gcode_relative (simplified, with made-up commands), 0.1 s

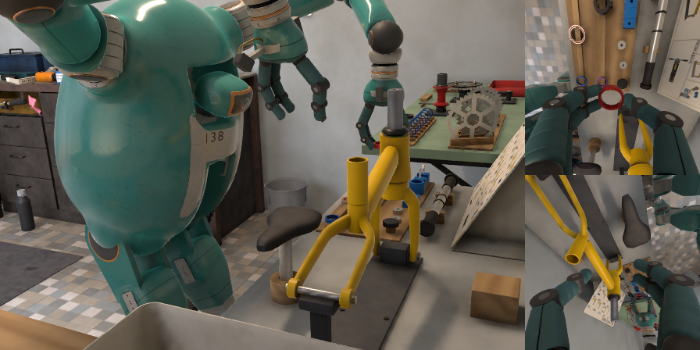R 384 -146 360, 12 33 -94, -94 34 0, 58, tips 0 -38 145, 12 37 147, -12 37 147. L 388 283 201, -2 -1 -100, 100 2 -2, 27, tips 0 22 145, 12 -23 146, -12 -22 146. Base. Camera 743 -920 522, -47 83 -30, 88 47 -6

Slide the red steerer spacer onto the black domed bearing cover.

T1 G91 G1 X0.0 Y0.0 Z0.0 A0.0 B0.0 C0.0 S57.6
T2 G91 G1 X5.1 Y-11.6 Z20.4 A0.5 B0.1 C0.0 S12.9
T2 M100 (thumb) 0.0 1.0 0.1
T2 M100 (middle) 0.0 -1.0 0.0
